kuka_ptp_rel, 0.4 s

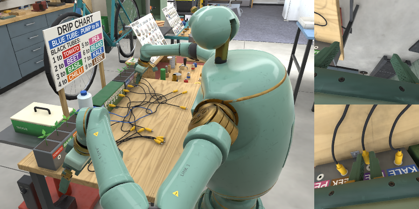R joints 93 62 -86 63 109 -76 23, 626 -523 50, 33 1 -94, -1 100 1, 13. L joints 58 82 -32 132 109 -104 79, 458 360 166, 43 -1 -90, 0 100 -1, 110. Torso joints 230. Base. Camera 63 799 692, 28 -83 -49, -95 -31 -2

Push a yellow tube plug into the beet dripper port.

R: PTP_REL {A1 0.18, A2 -2.05, A3 0.41, A4 -3.16, A5 0.39, A6 -0.53, A7 -1.05}
R: GRIP(0.0)
